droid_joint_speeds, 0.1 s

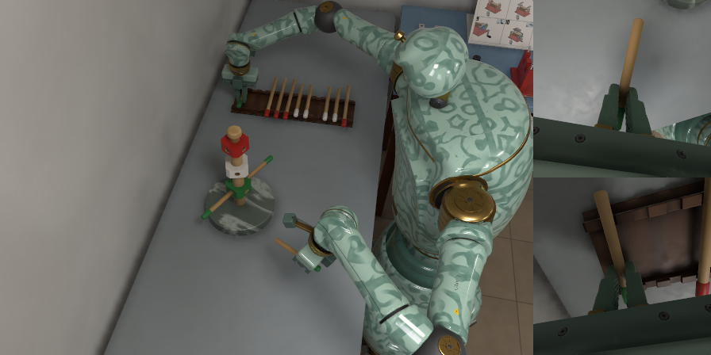R joints 108 58 -115 66 -102 83 86, 579 -487 28, 1 2 -100, -97 24 0, 10. L joints 98 71 -74 135 -120 96 -8, 442 234 171, 23 -23 -95, -69 -73 2, 10. Torso joints 195. Base. Camera 555 852 1232, -3 -63 -77, -100 5 -1

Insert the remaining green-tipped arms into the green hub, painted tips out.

[0.32, 0.06, -0.02, 0.20, -0.13, 0.28, -0.24, 1.00, -0.17, -0.14, 0.05, -0.19, 0.24, -0.21, 0.06, 1.00, 0.000, 0.000, 0.000, 0.00]
